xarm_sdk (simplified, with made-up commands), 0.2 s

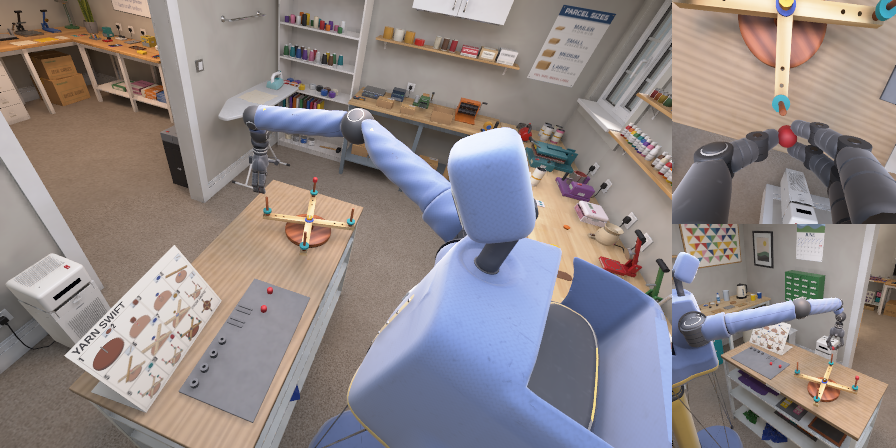R 1016 -324 243, -5 5 -100, -57 82 6, 11, tips 0 -17 175, 15 18 177, -15 15 176. Base. Camera 89 475 1093, 40 -65 -65, -78 -61 13
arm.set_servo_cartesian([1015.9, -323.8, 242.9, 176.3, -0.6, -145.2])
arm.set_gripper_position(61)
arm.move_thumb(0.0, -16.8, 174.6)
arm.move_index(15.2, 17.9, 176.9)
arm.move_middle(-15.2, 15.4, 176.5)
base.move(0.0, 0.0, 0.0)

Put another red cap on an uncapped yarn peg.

arm.set_servo_cartesian([1022.4, -328.3, 232.1, 176.9, -0.5, -145.3])
arm.set_gripper_position(0)
arm.move_thumb(0.0, 9.0, 161.4)
arm.move_index(15.2, -6.0, 165.9)
arm.move_middle(-15.2, -3.4, 168.2)
base.move(0.0, 0.1, 0.0)
